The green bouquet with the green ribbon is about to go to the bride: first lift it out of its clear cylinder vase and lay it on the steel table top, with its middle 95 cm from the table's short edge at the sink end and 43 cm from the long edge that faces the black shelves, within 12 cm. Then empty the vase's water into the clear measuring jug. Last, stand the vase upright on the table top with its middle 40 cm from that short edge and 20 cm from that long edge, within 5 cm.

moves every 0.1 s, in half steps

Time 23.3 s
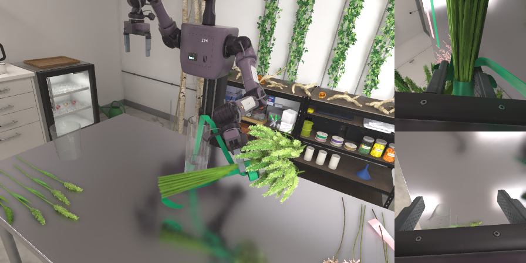C527 R440560541500600500585500447110e439490620 L549623413527561425532567567035e578599534

L512570516526488514500
L508560515527488512500
L506546513525490511500
L504534513521492509500
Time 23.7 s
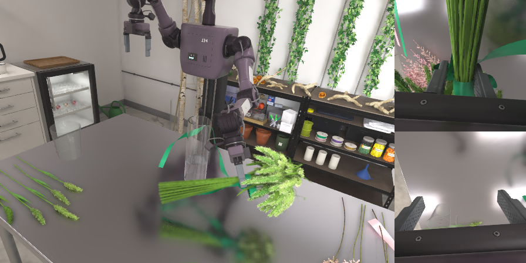C527 R439560541500600500585500447110e439490620 L551636415526576440520556580035e569600534

L502526512517494506500
L501520510515496506500
L501516508514496504500
L499512508512496504500
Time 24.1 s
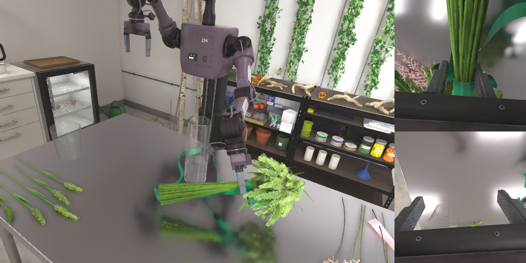C527 R440560541500600500585500447110e439490620 L551643416523585453514545588035e564597531

L499510510510496503500
L501508510508496501500
L501506508508496501500
L499504508508498501500
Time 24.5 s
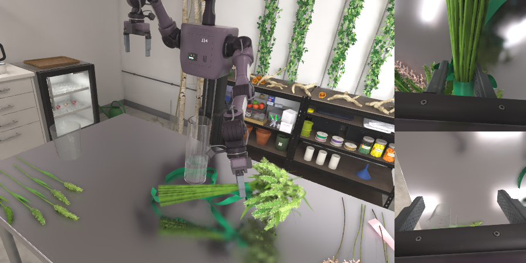C527 R439560541500600500585500447110e439490620 L551646417521589461510538592035e561593528

L499502508506498501500
L499502508504498501500
L499500508504498501500
L499500510506498501500
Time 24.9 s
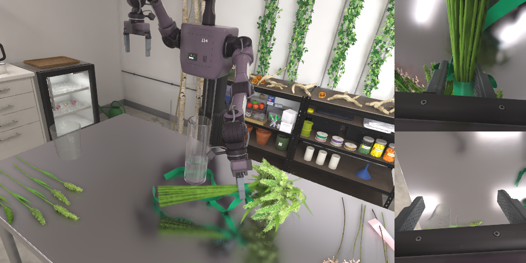C527 R439560541500600500585500447110e439490620 L551647417521591465508534594035e559589526

hold
hold
hold
hold
